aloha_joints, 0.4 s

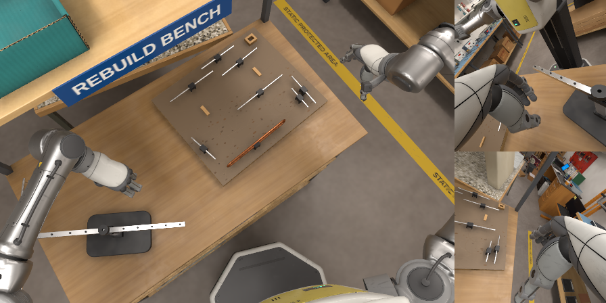R joints 69 73 -38 100 -107 86 -141, 633 -297 275, 0 0 -100, 100 0 0, 104, tips 9 -10 133, 25 112 135, 7 113 135, -11 113 131. L joints 87 89 -80 103 144 -89 -91, 494 383 196, -2 -2 -100, 52 85 -3, 25, tips 15 -30 135, 26 -71 135, 7 -71 136, -11 -44 71. Torso joints 612. Base. Camera 252 154 1098, 29 -7 -95, -23 -97 0
[1.515, 1.555, -1.394, 1.790, 2.509, -1.551, -1.585, 0.24, 0.015, -0.030, 0.135, 0.026, -0.071, 0.135, 0.007, -0.071, 0.136, -0.011, -0.044, 0.071, 1.204, 1.281, -0.665, 1.738, -1.862, 1.497, -2.464, 1.00, 0.009, -0.010, 0.133, 0.025, 0.112, 0.135, 0.007, 0.113, 0.135, -0.011, 0.113, 0.131, 0.612, 0.000, 0.000, 0.000]

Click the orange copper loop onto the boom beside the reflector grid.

[1.537, 1.356, -1.401, 1.841, 2.474, -1.442, -1.531, 0.25, 0.015, -0.030, 0.135, 0.026, -0.071, 0.135, 0.007, -0.072, 0.135, -0.011, -0.044, 0.071, 1.204, 1.282, -0.664, 1.739, -1.861, 1.497, -2.464, 1.00, 0.009, -0.010, 0.133, 0.025, 0.112, 0.135, 0.007, 0.113, 0.135, -0.011, 0.113, 0.131, 0.611, 0.000, 0.000, 0.000]
